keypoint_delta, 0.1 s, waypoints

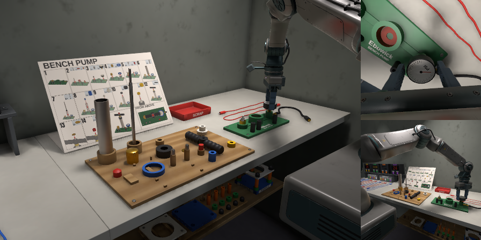R 356 326 1073, 1 100 -1, 10 1 99, 62. Base. Camera 386, 0 34 94, 100 0 0

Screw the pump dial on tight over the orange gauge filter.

R500500499556500517445500487 B501500499
